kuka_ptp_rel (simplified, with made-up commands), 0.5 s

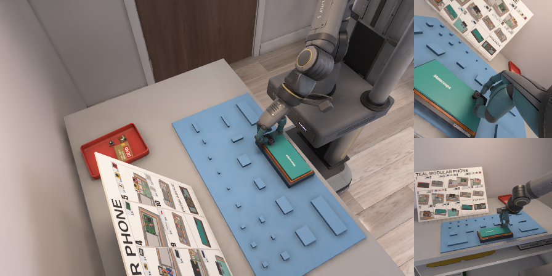R joints -56 -15 -18 138 -50 32 79, 367 173 865, 2 10 -100, 100 -5 1, 4, tips 15 27 90, 16 50 92, 5 38 53. Torso joints 410. Base. Camera 684 509 1490, -23 -54 -81, -89 45 -4

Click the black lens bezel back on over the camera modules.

PTP_REL {A1 0.73, A2 1.07, A3 0.97, A4 0.57, A5 -2.14, A6 -0.65, A7 2.94}
GRIP(0.0)
